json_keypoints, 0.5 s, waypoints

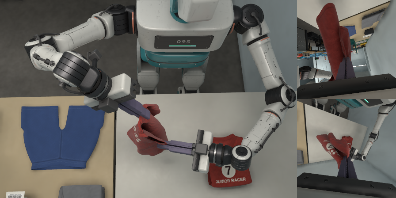R 443 -134 521, 19 58 -80, -9 82 57, 3. L 501 -80 329, -20 -94 -28, 98 -22 5, 3. Base. Camera 621 -116 1246, -29 -1 -96, 0 100 -1
{"right": {"points": [420.9, -202.9, 616.8, 444.2, -142.9, 514.8, 442.2, -124.4, 527.8]}, "left": {"points": [524.1, 33.1, 362.5, 511.7, -82.1, 329.3, 489.7, -77.2, 328.3]}, "base": [0.0, 0.0, 0.000]}

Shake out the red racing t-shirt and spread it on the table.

{"right": {"points": [414.1, -212.6, 618.7, 443.2, -160.8, 513.9, 436.4, -143.3, 522.7]}, "left": {"points": [502.3, 56.5, 395.5, 503.2, -53.6, 346.7, 483.1, -50.9, 344.4]}, "base": [-0.1, 0.0, 0.000]}
